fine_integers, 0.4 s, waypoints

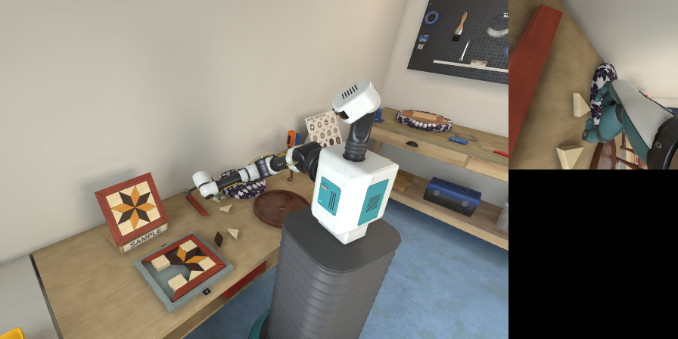R 183 -634 40, -54 18 -82, -31 -95 0, 24, tips 17 20 107, 17 74 108, 6 43 74, -10 40 66, -21 39 59. Base. Camera 679 486 884, -46 -74 -48, -87 50 7
18262,-63366,3980,-28755,4634,8925,2427,1689,1956,10672,1672,7417,10804,644,4348,7371,-977,4031,6559,-2117,3874,5920,0,0,0

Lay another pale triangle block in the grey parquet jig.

17779,-63398,1998,-28954,4066,8990,2469,1685,1968,10674,1672,7428,10806,646,4345,7318,-982,4049,6563,-2088,3874,5920,1,-3,0
